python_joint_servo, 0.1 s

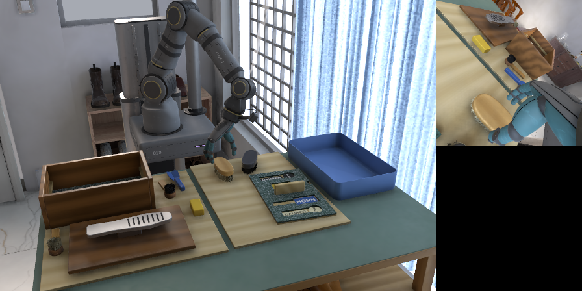R joints -56 18 -22 117 -19 62 134, 364 131 73, 0 16 -99, 1 -99 -16, 60, tips 13 3 105, 18 76 106, 4 76 105. Torso joints 509. Base. Camera 1516 -239 659, -87 27 -41, 31 95 -3
arm.servo_j([-0.971, 0.322, -0.389, 2.051, -0.325, 1.085, 2.340])
arm.gripper.move(0.060)
arm.move_thumb(0.013, 0.003, 0.105)
arm.move_index(0.018, 0.076, 0.106)
arm.move_middle(0.004, 0.076, 0.105)
torso.move(0.509)
base.move(0.000, 0.000, 0.000)

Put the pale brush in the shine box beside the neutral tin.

arm.servo_j([-0.971, 0.336, -0.387, 2.058, -0.327, 1.064, 2.341])
arm.move_index(0.018, 0.076, 0.105)
arm.move_middle(0.004, 0.075, 0.105)
